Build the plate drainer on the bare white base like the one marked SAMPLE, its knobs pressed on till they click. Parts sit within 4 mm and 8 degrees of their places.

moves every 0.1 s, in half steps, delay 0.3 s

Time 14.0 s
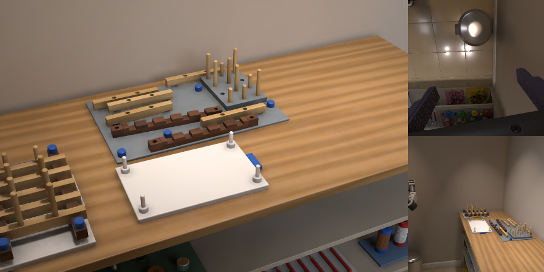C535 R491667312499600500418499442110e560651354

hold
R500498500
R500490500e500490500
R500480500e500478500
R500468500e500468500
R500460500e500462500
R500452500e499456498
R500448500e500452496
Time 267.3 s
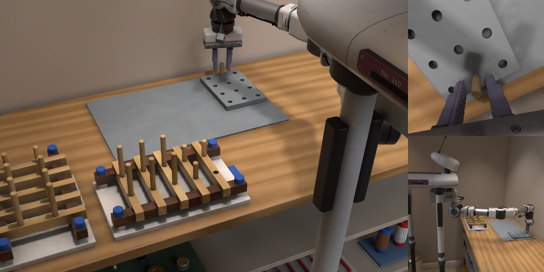C535 R519702633500600501401500486029e581644567

R502500499500500500471
hold
R500500500
hold
hold
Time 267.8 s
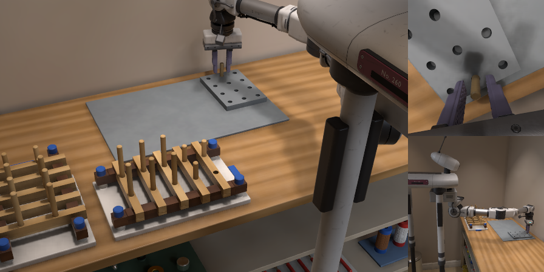C535 R518703633500600501401500486029e581645567

hold
hold
hold
hold
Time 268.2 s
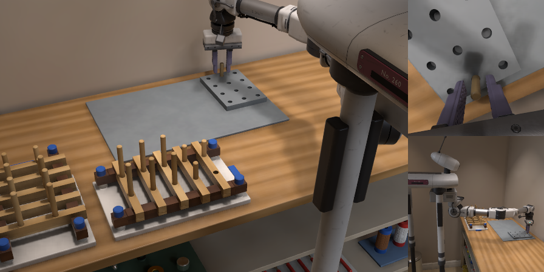C535 R518703633500600501401500486029e581645567

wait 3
R500492500
R500484500
R500472500
R500464496
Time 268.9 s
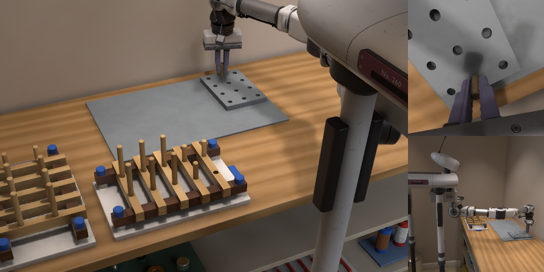C535 R518703633500600501401500486011e581645567

R498454475
R499452446
R499462417e567492500
R499476398e570500498
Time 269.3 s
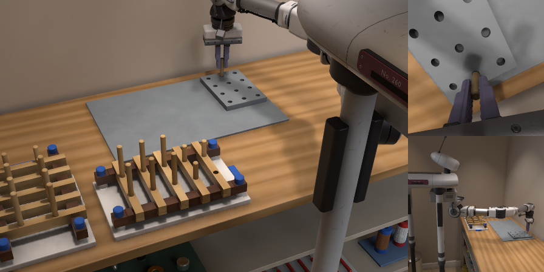C535 R518698632500600501401500486011e581642567

R497486388e560498497
R494490385
R496490383
R496490383
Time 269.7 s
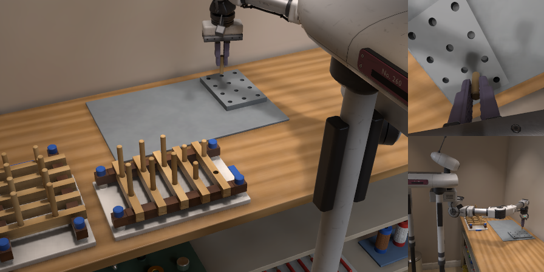C535 R518690614500600502401500486011e596639566

R497490385
R497490385
R496490383
R494490385
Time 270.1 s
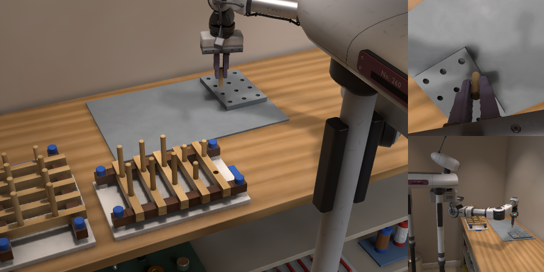C535 R517688594500600502401500486011e603638565

R494490385
R494490385
R496490386
R497490385
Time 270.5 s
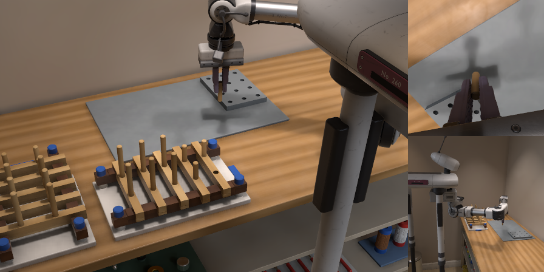C535 R516686570500600502401500486011e606637565

R496490383e467494505
R494490385
R496490386
R496492386
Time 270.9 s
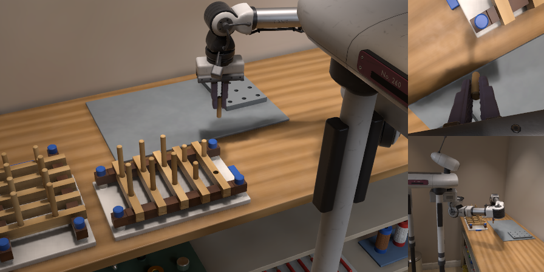C535 R515684546500600501401500486011e603634565

R496494386
R495502389
R496516405
R497530426
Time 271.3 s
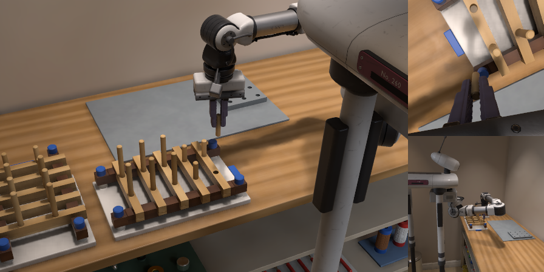C535 R514682523500600501401500486011e593631566

R501534457
R500528481
R500516496
hold
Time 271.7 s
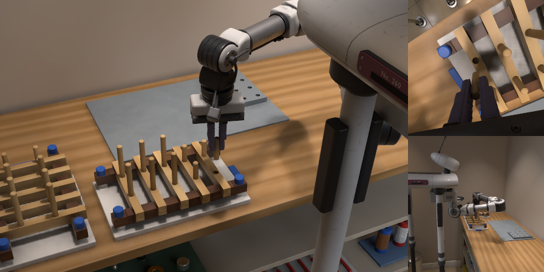C535 R513685503500600501401500486011e578628565

hold
hold
R498504501
R498510501
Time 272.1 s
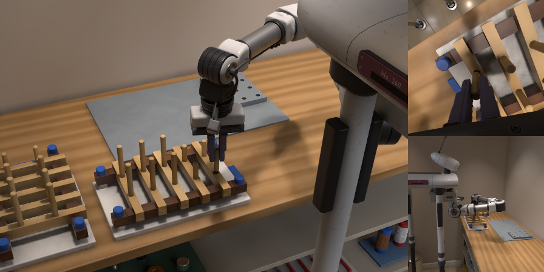C535 R513689500500600501401500486011e576630565

R498516501
R500516500
R500518500
R500518500
R501514502
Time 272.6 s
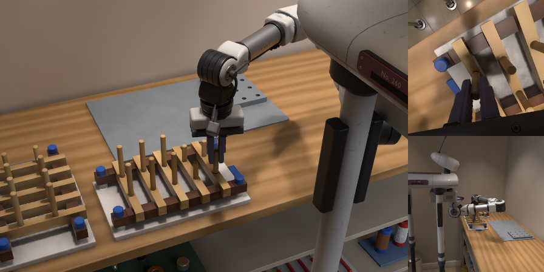C535 R513690501500600501401500486011e576631565

R501510502
hold
hold
hold
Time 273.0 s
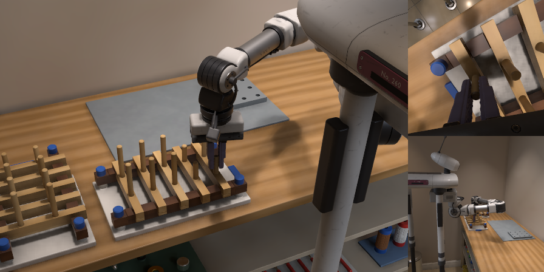C535 R513694501500600501401500486011e576632565

R500502500500500500518
hold
hold
hold
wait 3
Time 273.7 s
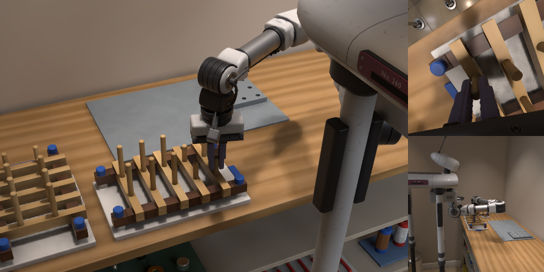C535 R513694501500600501401500486014e576632565

hold
R500490500
R500478500
R500464500
R498452501500498500500
R494442502500490500500
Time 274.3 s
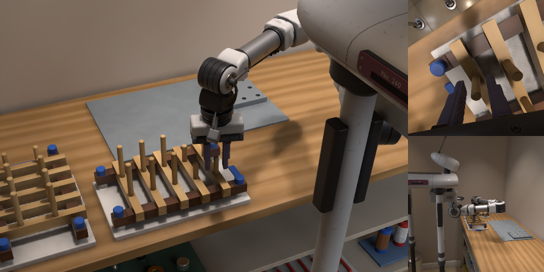C535 R513694501500600501401500486029e576632565

R491438504500482500540
R485446507500472500540
R484458508500466500540
R484468508500464500540
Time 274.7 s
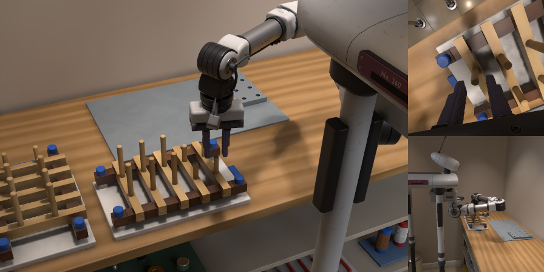C535 R513685501500600501401500483029e577628565

R483472506500464500540
R483476506500464500540
R485478507500464500540
R485480507500464500540
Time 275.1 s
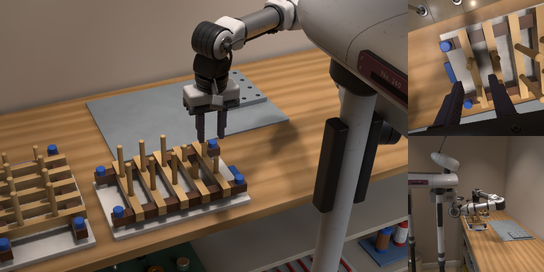C535 R510675502499600501408500462042e575626564

R485480507500462500540e490490495
R485480507500462500536e495474492
R485480507500464500500e496478493
R484480508500464500500e491492497
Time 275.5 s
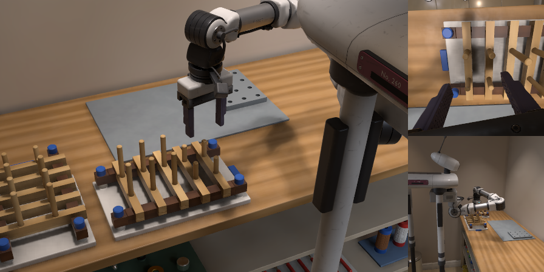C535 R506670504499600500423500437081e572626564

R484480508500466500500e491486494
R485480507500470500500e499470491
R489482505500474500500e500474493
R491488504500482500500
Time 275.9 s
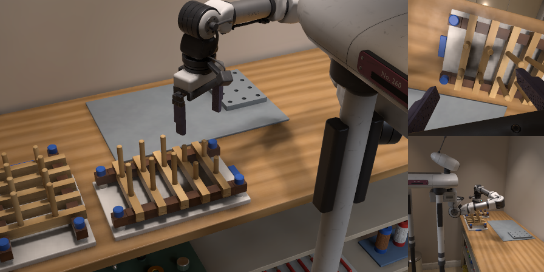C535 R503666505499600500440500420109e571624563

R492494503500488500500
hold
hold
hold
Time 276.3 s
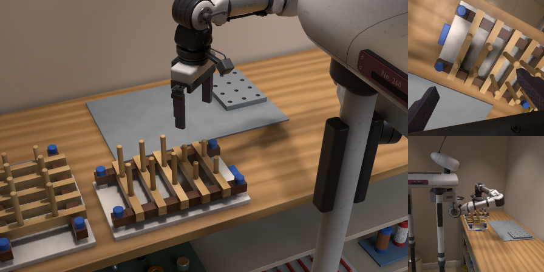C535 R501662506500600500456500410110e571619562

hold
R493500493500506500500
R485502484500514500460
R473506472500526500460
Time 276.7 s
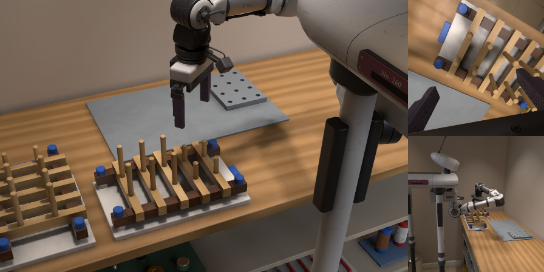C535 R500662507500600500458500409110e570620562

R466508465500534500460
R463508462500540500460
R463508462500540500460
R466506462500540500460
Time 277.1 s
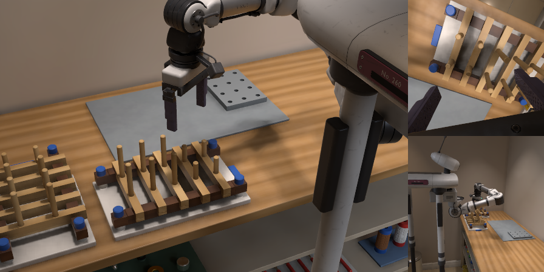C535 R496663503500600500446500416097e566618560

R467506464500540500467
R468506466500540500500e455504482
R467506467501540502500e451518484
R467508467500540500500
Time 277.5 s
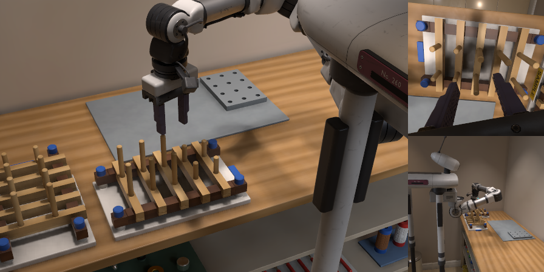C535 R489664495500600500424500434041e557613556

R468506468500540500500
R469506467498540501500
R469508467499540503500e463504479
R468512466501540502500e454522480
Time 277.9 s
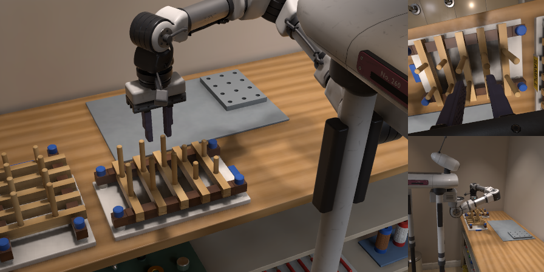C535 R482666488500600500409501459030e547614551

R468514466500540500500e456516476
R467516467500540500500e463500472
R466518465500540500500e464496471
R464524463500540500500
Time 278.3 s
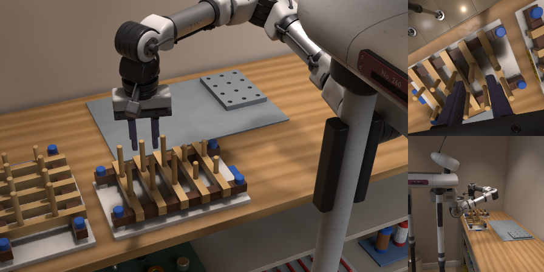C535 R476668481500600500401500487030e539615547

R463534462500540500500
R463554462501538502500
R464572463499534503500
R477582475498524501500
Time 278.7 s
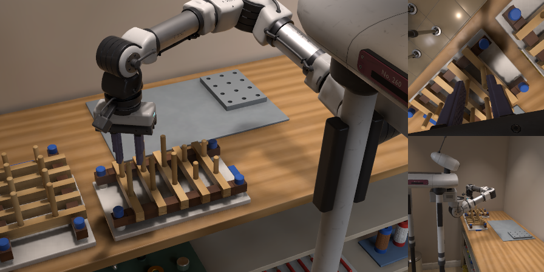C535 R468672474500600500401500516030e531615540

R491582489
R499562498
R500538500
R500516500
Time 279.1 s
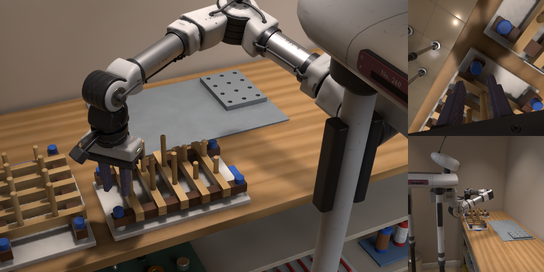C535 R462687467500600500407500536030e523620535

R500506500
hold
R500500500
R500500500500500500470
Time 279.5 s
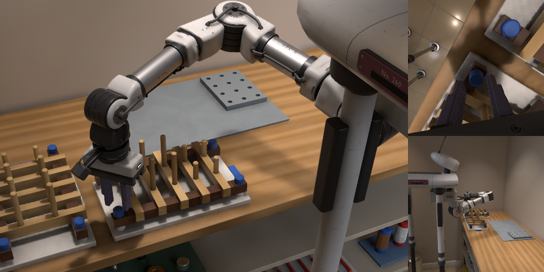C535 R462694467500600500407500536030e521624535

hold
hold
hold
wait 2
R500502500
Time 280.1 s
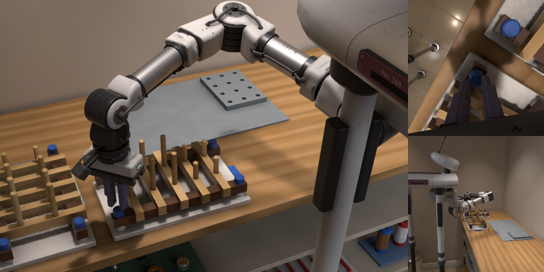C535 R462694468500600500407500536009e521624535

R500508500
R500518500
R500522500
R500522500
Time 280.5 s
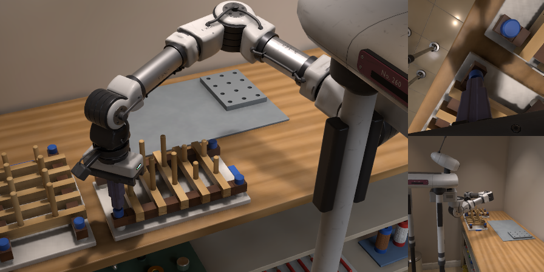C535 R462694468500600500407500536000e521624535

R500532500
R500540500
R500542500
R500542500501500497500
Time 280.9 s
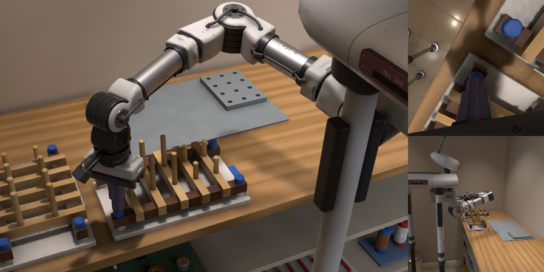C535 R462696468499600500407499536000e521625535

hold
hold
R500524500
R500508500
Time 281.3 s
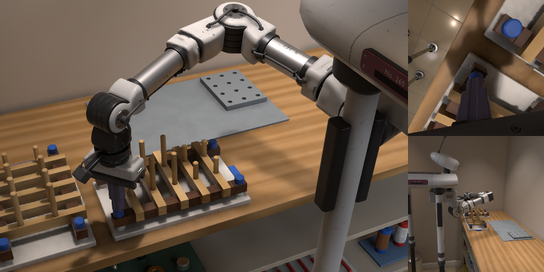C535 R462696468498600500407498536000e521625535

R500502500
R499500498500500500529
hold
hold
hold
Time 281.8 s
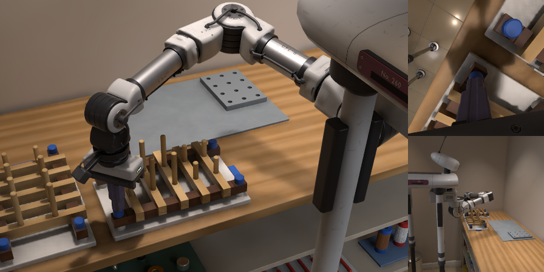C535 R462696468500600500407500536000e521625535

hold
hold
hold
R500512500
